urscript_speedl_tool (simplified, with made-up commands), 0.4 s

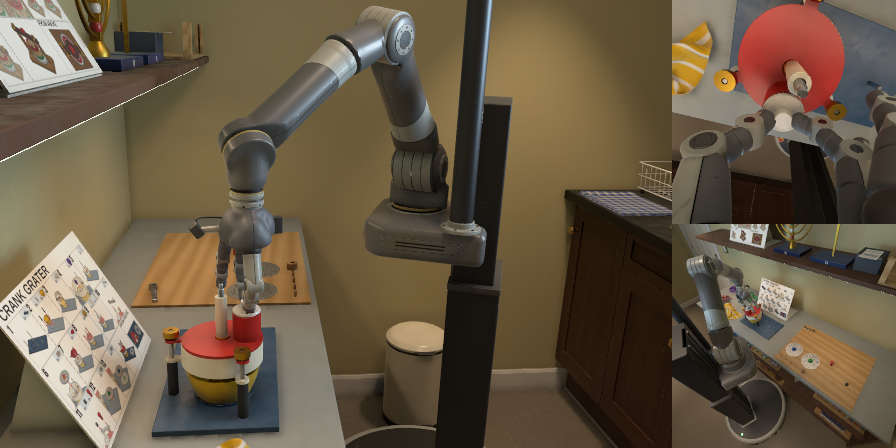R -153 462 1081, -2 100 1, -34 -2 94, 16, tips 0 -21 175, 30 95 176, 0 17 177, -30 95 176. Base. Camera 672, 1 28 96, 100 -3 0

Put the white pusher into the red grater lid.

speedl(in_tool([0.000, 0.000, 0.006, 0.00, 0.00, 0.00]), a=5)
rq_move(219)
set_thumb([0.000, -0.041, 0.013])
set_index([0.000, 0.000, 0.000])
set_middle([0.000, 0.060, 0.022])
set_ring([0.000, 0.000, 0.000])
set_base([0.000, 0.000, 0.000])
